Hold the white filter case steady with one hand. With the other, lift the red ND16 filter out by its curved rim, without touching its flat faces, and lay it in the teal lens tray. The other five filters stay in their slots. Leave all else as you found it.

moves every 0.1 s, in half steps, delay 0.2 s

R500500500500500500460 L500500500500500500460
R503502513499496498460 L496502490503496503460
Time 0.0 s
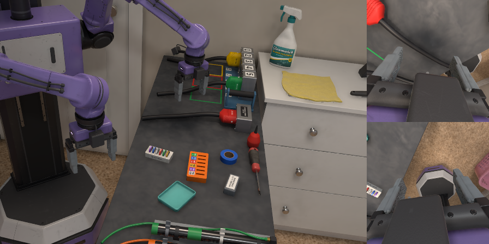C535 R455669434500600500416500445094e374608455 L521669532500600500416500445094e448573537

R509504535496490495460 L490504474507490508460
R518508564493482492488 L482506449512484516488
R528512590492474488500 L474508427517476522500
R535518607491470487500 L468512414522470528500
R537520616490466485500 L464514407523468530500
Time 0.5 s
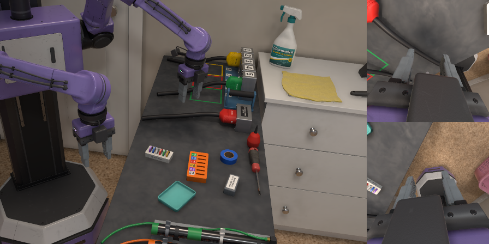C535 R457670443503600497421501438053e373606455 L519670525493600505421497439053e450576533

R540524619488466484500 L463516405523466530500
R540528619488466484500 L461516404523466530500e548554464
R542532618488466484500 L460520405523466530500e553560467
R545536615490464485500 L455522406523466533500e557564471
R548542612490464485500 L451528410522466531500
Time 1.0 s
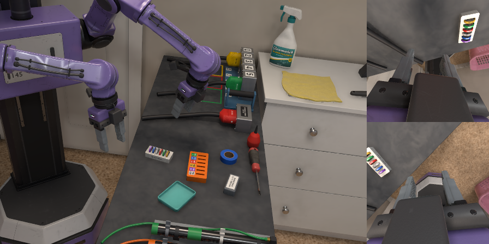C535 R465675466516598491438503421053e376605458 L511673506469594517438494421053e458586525

R554548607488464484500 L448534416522466531500
R556556595488466484500 L445542428522468528500
R557560578490468485500 L443546444521468527500
R553560552492474488500 L449546462518472524500
R545552527494480490500 L457540481513478521500
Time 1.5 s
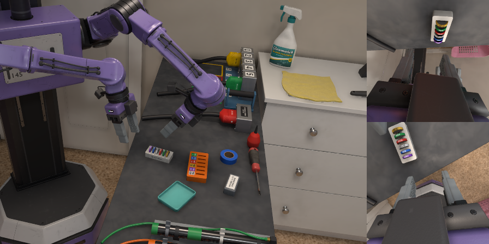C535 R476685487528595489460501409053e385610465 L501680489446581522459497409053e469599521

R532538509496486493500 L471528494509486513500
L483516499504492507500
R507508499
hold
hold
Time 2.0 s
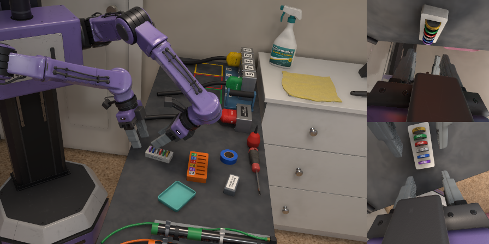C535 R482693491534594489469500405053e389615468 L495686487436574521469500405053e472604520

hold
Re499506496
Re497528484
Re496546477
Re492560473
Re497564479 L500500500500500500477
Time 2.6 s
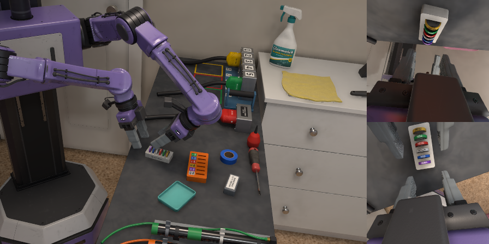C535 R482693491534594489469500405053e389619466 L495686487436574521469500405053e472604520

R510504496 L501504502
R523510496497502500500e512542511 L504510502
R534522494e524534527 L505516503
R539532493 L505522503500502500500
R536536490499502498500 L504526502
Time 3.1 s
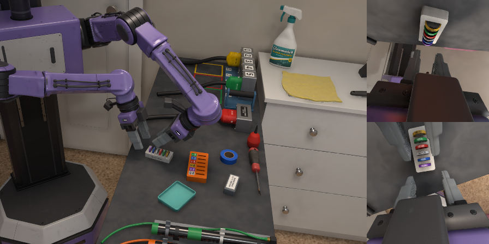C535 R486695490533594488468500405053e390629465 L496688487436574521469500405030e473605520

R529532491 L501528502
R520526493 L501526502500502500500
R514518495 L501524502
R509512498 L500520500
R504506499500500500482 L500518500
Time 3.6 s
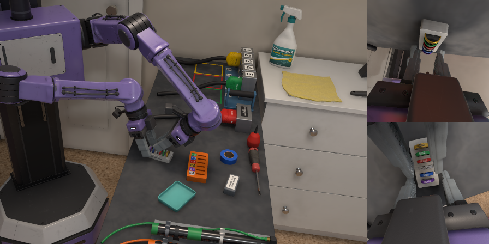C535 R491700489534593488468499405053e393634471 L496693487437574522468500405030e474609519

L500514500
L500510500
hold
R498500501500500500492
hold
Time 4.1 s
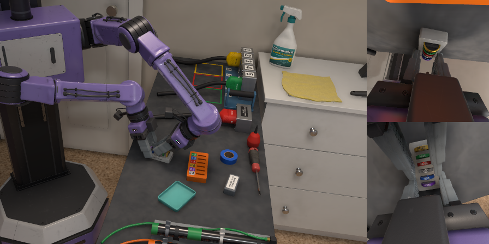C535 R492701489534593488468499405041e394635471 L496696487437574522468500405030e474611519

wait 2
L498502501e495502494
hold
L497504500
L500506500
L500506500
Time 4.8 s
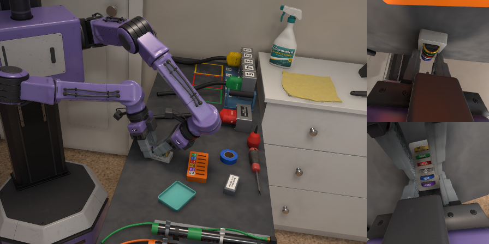C535 R491701489534593488468499405041e394635471 L496696487437574522468500405030e474611518

L500506500
L500500500
hold
hold
hold
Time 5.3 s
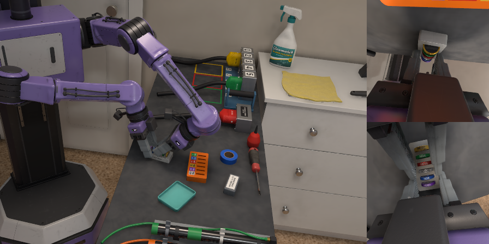C535 R491701489534593488468499405041e394635471 L496696487436574522468500405030e474611518

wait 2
L500500500500500500496
hold
L500500500500500500496
hold
L500498500
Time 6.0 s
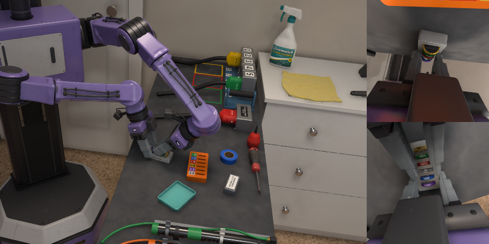C535 R491701489534593488468499405041e394635471 L496696487436574522468500405025e474611518

L500492500
L500484500
L500474500
L500468500
L500460500
L500464500
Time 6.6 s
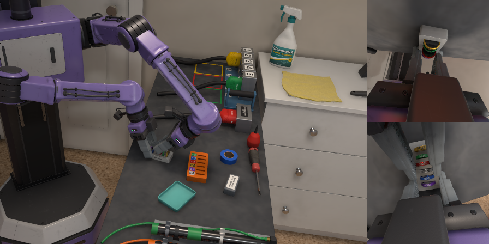C535 R491701489534593488468499405041e394635471 L496693487437574522468500405025e473609519

hold
hold
hold
L499498498
hold
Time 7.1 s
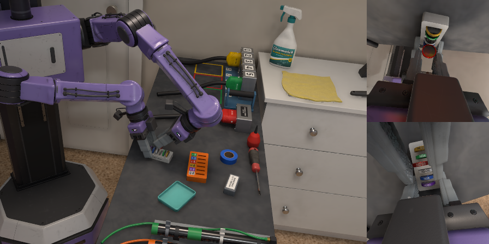C535 R491701489534593488468499405041e394635471 L496688487437574522468500405025e473606520

L500498497
L505488488498498491500
L510478472494498484500
L518472445489500470500
L527474421487500461500
L534482402485500455500e459508472
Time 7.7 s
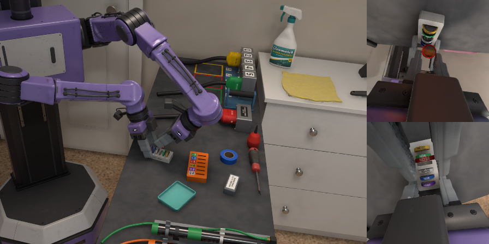C535 R491701489534593488468499405041e394635471 L498686483442579519468500405025e471604519

L537492393483498453500e463522466
L537502388482500452500
L539508386482500452500
L539516386484500451500
L539522389482498452500
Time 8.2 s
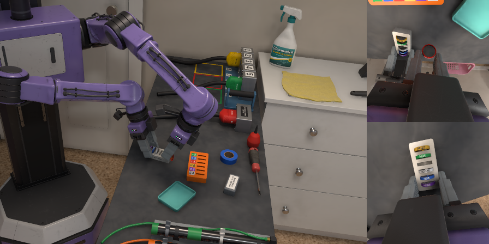C535 R491701489534593488468499405041e394635471 L505684463470595510468500405025e464608514

L534530399483498453500
L530538413484500458500
L524542436485500465500
L517540459489500472500
L510528478493500482500
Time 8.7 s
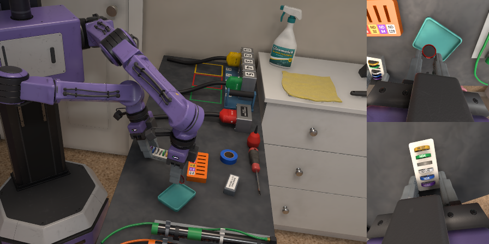C535 R491701489534593488468499405041e394635471 L512691443502600499469500405025e462620509

hold
hold
hold
hold
L500514500500500500508
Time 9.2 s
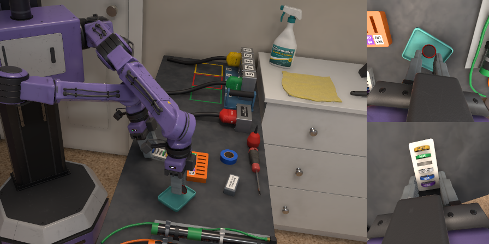C535 R491701489534593488468499405041e394635471 L513694441508600497469500405025e459621508

L499528498
L500536500
L500532500
L498526501
L496518501
L494512502
